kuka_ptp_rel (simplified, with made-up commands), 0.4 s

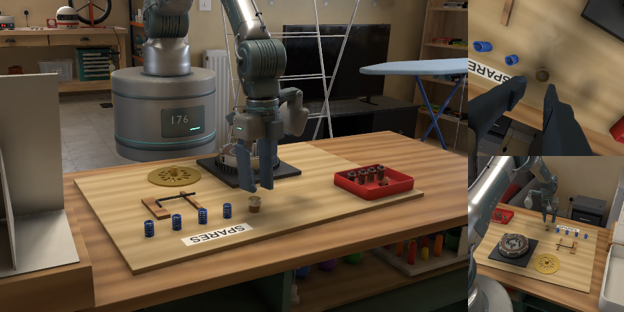R joints 6 59 72 3 44 -17, 723 -67 77, 7 3 -100, -16 99 2, 33. Torso joints 249. Base. Camera 1463 -563 431, -82 47 -32, 49 87 1

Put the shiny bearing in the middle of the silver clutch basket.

PTP_REL {A1 -0.20, A2 0.03, A3 -0.10, A4 -0.03, A5 0.07, A6 0.22}
